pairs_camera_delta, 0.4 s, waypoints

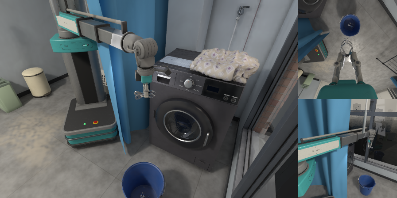R -13 -25 687, -1 82 57, 17 56 -81, 17. Camera 1292, 1 -82 -57

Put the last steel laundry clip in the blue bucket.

position x=-17 y=+23 z=-35 rotation rx=-0.2 ry=+0.0 rz=+0.1 grip=-3
